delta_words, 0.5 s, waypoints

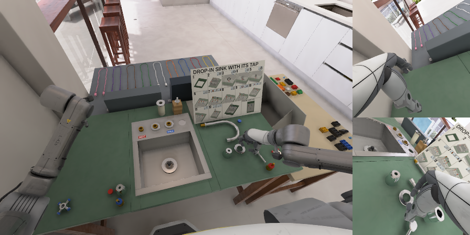R 339 672 369, 0 100 0, -68 0 73, 10, tips 17 32 122, 18 70 124, 7 47 80, -11 43 71. L -429 555 472, 0 100 0, 52 0 -85, 91, tips 10 2 133, 26 -105 135, 7 -105 135, -11 -43 71. Base. Head -12 50. Camera 1559, 0 77 64, 100 0 0

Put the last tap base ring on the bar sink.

R left 2 down 37 tipaway 0 close 1t500501500i500500500m500500500r500500500 L right 0t500500500i500499500m500499500r500500500 B500500500 E499499
